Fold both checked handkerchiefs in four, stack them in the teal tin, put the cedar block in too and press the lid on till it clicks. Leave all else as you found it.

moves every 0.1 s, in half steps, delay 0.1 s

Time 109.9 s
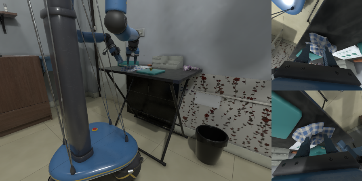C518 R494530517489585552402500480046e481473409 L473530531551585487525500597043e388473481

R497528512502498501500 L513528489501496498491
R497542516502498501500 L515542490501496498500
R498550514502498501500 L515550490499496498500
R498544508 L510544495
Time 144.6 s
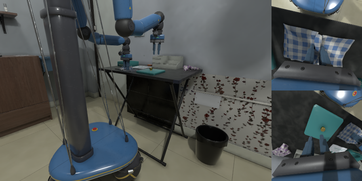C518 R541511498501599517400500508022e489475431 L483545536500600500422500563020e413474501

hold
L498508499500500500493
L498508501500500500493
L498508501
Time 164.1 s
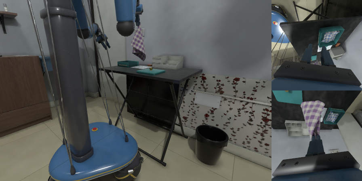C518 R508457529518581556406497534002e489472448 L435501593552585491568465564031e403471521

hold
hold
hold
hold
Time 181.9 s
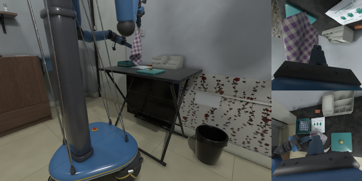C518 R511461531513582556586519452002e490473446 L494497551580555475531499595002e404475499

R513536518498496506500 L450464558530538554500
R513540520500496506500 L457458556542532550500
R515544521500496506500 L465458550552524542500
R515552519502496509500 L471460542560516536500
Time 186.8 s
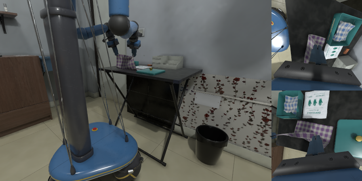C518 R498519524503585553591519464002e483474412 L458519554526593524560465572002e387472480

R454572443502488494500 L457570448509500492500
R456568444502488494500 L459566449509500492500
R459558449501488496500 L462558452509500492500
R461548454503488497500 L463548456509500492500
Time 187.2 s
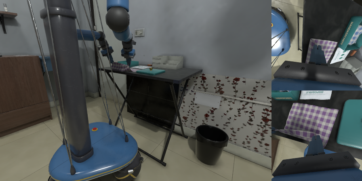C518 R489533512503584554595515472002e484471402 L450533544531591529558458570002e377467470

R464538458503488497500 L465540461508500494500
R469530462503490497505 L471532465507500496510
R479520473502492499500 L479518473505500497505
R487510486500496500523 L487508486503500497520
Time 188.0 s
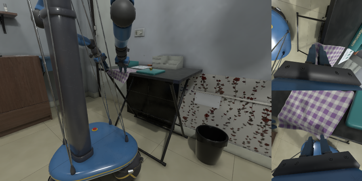C518 R479544501500583556598513482025e490468393 L441544533536586535555450566022e366460462

hold
R498498499500500500505 L498498499500500500504
R493494494 L493494494498500501500
R489486487498504501500 L489488487497500503500
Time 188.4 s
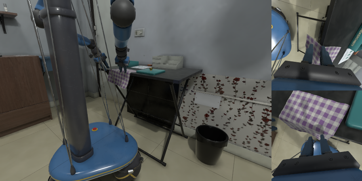C518 R479544501500583556598513482025e490468393 L441543533536586535555450566026e366460462

R488472484491514508500 L488472484494500505500
R489456487485526515500 L489456487491500508500
R498446499477546521500 L500446500487500511500
R509442513473564528500 L511442513483500514500
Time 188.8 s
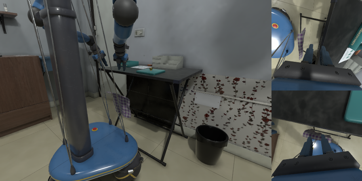C518 R477536498501587549592518466030e492468394 L438536529532590530558456569026e364459460

R519444522475574530500 L520444524481500515500
R525450528476578526500 L525450528480500517500
R530456532471578521500 L534456535479500521500
R536458535466576515500 L542460541476500524500
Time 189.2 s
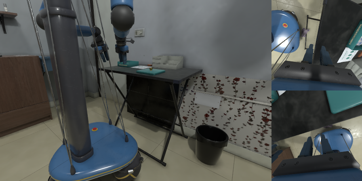C518 R481524502504596529554523419030e487473409 L443524535520596517562474574026e377467470

R541464539465576515500 L549466545478498527500
R542472543468576516500 L551470546481498524503
R541482545478576512500 L548480543487500517500
R537490544490576507509 L542490535493500509513
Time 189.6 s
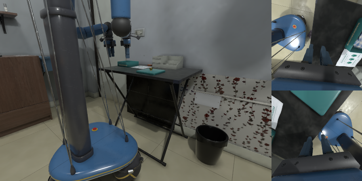C518 R490517511501600503497503400030e486475433 L453517545503600502564497577026e397475491

R533494539497576503500 L534496526
R528498533500572500512 L526498520500500500503
R522500525501554498500 L518498516
R513500518501532498500 L511500512
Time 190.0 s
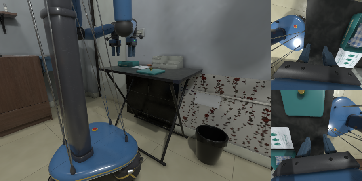C518 R496516519500600500449500414042e487474441 L460516550500600500564500577041e403475497

R505500510500516500500 L505500506
R501498502
hold
hold
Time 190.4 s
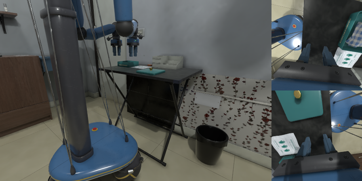C518 R498516521500600500436500423042e488473444 L461516552500600500564500577041e404475498

L494500492500498500500
L484502483500496500500
L470506468500492500500
L455508454500488500500
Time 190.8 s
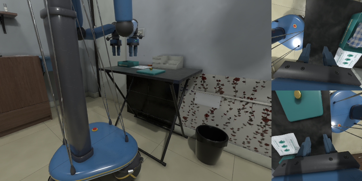C518 R498516521500600500436500423042e488473444 L460516550500600500563500578041e403475496

L446508443500486500500
L443510438500484500500
L443512438500484500500
L444510440500484500500
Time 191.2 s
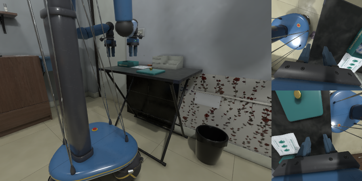C518 R498516521500600500436500423042e488473444 L447519536500600501553500585041e386472482

L448510443498486499500
L452508449498488499500
R500500500 L465506463500490500500
L479504477500494500500
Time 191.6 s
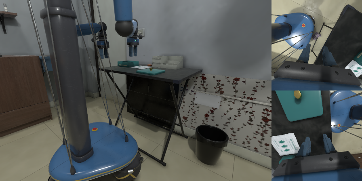C518 R498516521500600500436500423042e488473444 L437521525500600500544500590041e376468474

L490502491
hold
hold
hold
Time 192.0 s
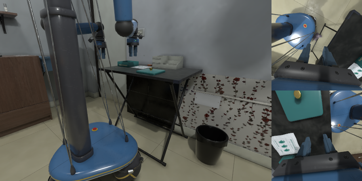C518 R498516521500600500436500423042e488473444 L434521522501600500542500591041e372466471

hold
hold
R507500498500502500500 L510498507500498500500
R516502496501506502500 L522498517499498498500
R529502494503512503500 L541498531497496495500
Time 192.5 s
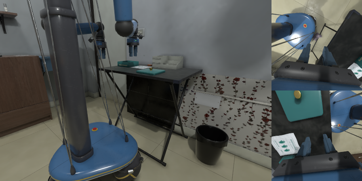C518 R499516521500600500435500424042e488473443 L436521524501600500541500591041e375467473

R540502491505516506500 L558498544497494495500
R547504489507520506500 L569496551498492493500
R549504487507522506500 L572494554496492493500
R549504487505520504500 L571494556496492493500
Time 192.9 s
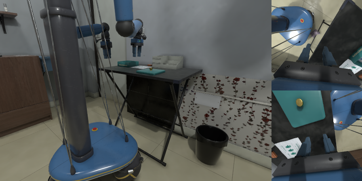C518 R507517519496600504427500432042e489474441 L447521532505600498537500593041e384472480

R549504489505520504500 L573494556498490491500
R549504489507520504500 L574496555498490491500
R549504489507520504500 L572496554498492493500
R547504489507520504500 L568494553498492493500
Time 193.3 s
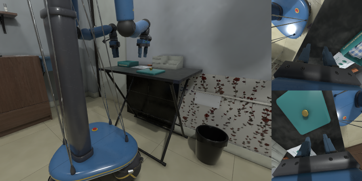C518 R518518517494599510417500444042e490474439 L463520544511599496531500595041e399475493

R545504490505518504500 L563494547498492491500
R531502492504514501500 L546496534
R518500495504508501500 L527498520501498496500
R507498498502504501500 L512498510501498498500
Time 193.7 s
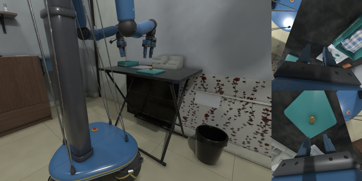C518 R527519514492599515410500456042e492474438 L477519555516599495526500597041e411474504

hold
R500500500
hold
R500500500
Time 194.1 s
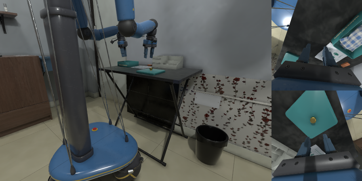C518 R528519514492598516410500457042e492474438 L478519556517598496525500597041e411474504

hold
B497500500
B488500500
B475500500
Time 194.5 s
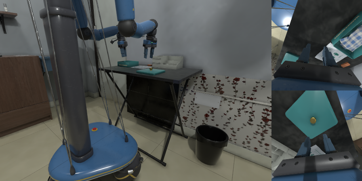C518 R527519513492598515410499457042e490474436 L477519555516599495525500597041e410474503

B461500500
B451500500
B444500500
B440500500
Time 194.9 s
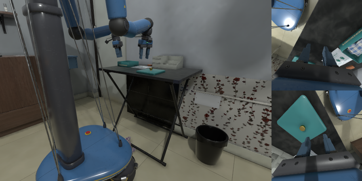C518 R514519497492598516410500457042e477474420 L464519539517599496525500597041e397474487

B439500500
B441500500
B447500500
B454500500
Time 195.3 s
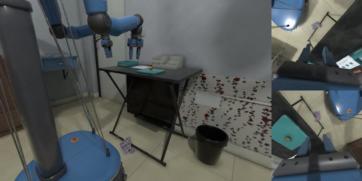C518 R498519479492598516410500457042e464474405 L448519520517598496525500597041e383474471

B464500500
L503502503 B476500500
B489500500
hold
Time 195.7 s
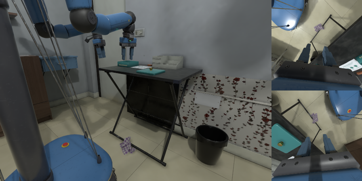C518 R489518467493598516410500457042e453474392 L439518508517598496525499597041e372474458

hold
hold
hold
hold
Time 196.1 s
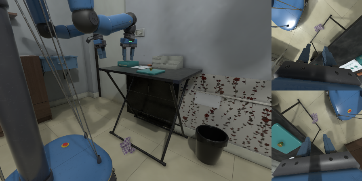C518 R490519469492598516410500457042e453474392 L440519510517599495525500597041e372474458

hold
hold
hold
hold
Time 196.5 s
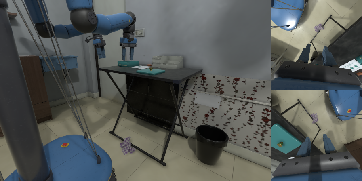C518 R489519468492598516410500457042e453474391 L439518509517598496525500597041e372474458

hold
R498502499 L498502499
R499506498e500508500 L499506498e500508500
R501514498e500516500 L501514498e500516500
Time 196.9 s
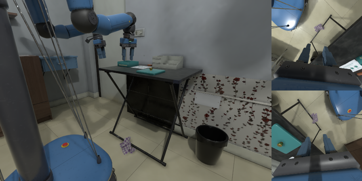C518 R489519468492598516410500457042e453474391 L439519509517598496525500597041e372474458

R500522500e500524500 L500522500e500524500
R499528502e500530500 L501528502e500530500
R500534500e500536500 L500534500e500536500
R500540500e500540500 L500540500e500540500
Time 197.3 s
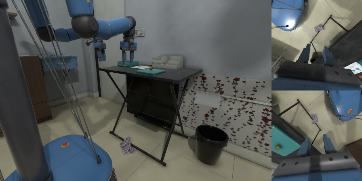C518 R489525468492598516410500457042e453479391 L439525509517598496525500597041e372479458

R500546500e500542500 L500546500e500542500
R500550500e500542500 L500550500e498542499
R500548500e500540500 L500546500e498540499
R500540500e500540500 L498540499e500540500
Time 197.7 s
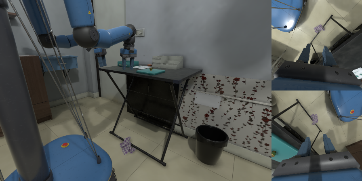C518 R489536468492598516410500457042e453488391 L439535509517598496525500597041e372488458

R500536500e500540500 L500538500e500540500
R500538500e500540500 L500538500e500540500
R500540500e500540500 L500540500e500540500
R500542500e500540500 L500542500e500540500
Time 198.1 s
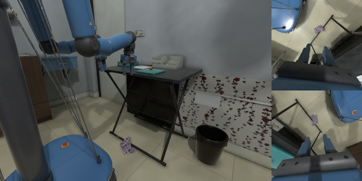C518 R489545468492598516410500457042e453497391 L439544509517598496525500597041e372497458

R500538500e500540500 L500538500e500540500
R500538500e500540500 L500538500e500540500
R500538500e500540500 L500538500e500540500
R500538500e500540500 L499538498e500540500
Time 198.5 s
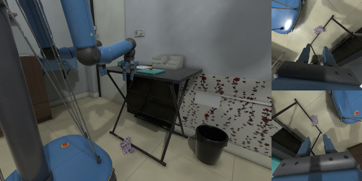C518 R489554468492598516410500457042e453506391 L439554509517598496525500597041e372506458

R500540500e500540500 L500540500e500540500
R500540500e500540500 L500540500e500540500
R500538500e500540500 L500538500e500540500
R500536500e500540500 L500538500e500540500
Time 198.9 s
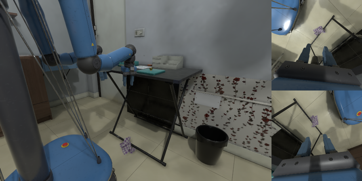C518 R489563468492598516410500457042e453515391 L439562509517598496525500597041e372515458

R500540500e500540500 L500540500e500540500
R498540499e500540500 L500540500e500540500
R499538498e500540500 L500538500e500540500
R501540498e500540500 L500538500e500540500
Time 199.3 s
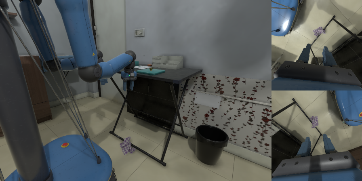C518 R489571468492598516410500457042e453524391 L439571509517598496525500597041e372524458

R500540500e500540500 L500538500e500540500
R500538500e500540500 L500540500e500540500
R500540500e500540500 L500540500e500540500
R500540500e500540500 L498540499e500540500
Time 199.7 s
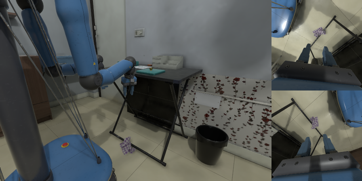C518 R489582468492598516410500457042e453535391 L439582509517598496525500597041e372535458

R500538500e500540500 L498538499e500540500
R500540500e500540500 L500540500e500540500
R500538500e500540500 L500538500e500540500
R500538500e500540500 L500538500e500540500
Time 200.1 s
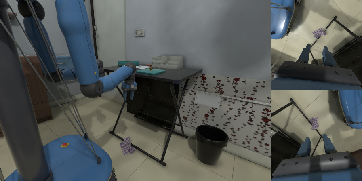C518 R489590468492598516410500457042e453542391 L439589509517598496525500597041e372542458

R500540500e500540500 L500540500e500540500
R500542500e500540500 L501542498e500540500
R500538500e500540500 L501538498e500540500
R500536500e500540500 L500536500e500540500
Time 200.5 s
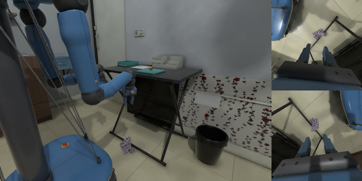C518 R489600468492598516410500457042e453553391 L439599509517599496525500597041e372553457

R500532500e500540500 L500532500e502540501
R500526500e501538502 L500526500e501538502
R500518500e500526500 L500518500e502526501
R498510499e500512500 L500510500e500512500
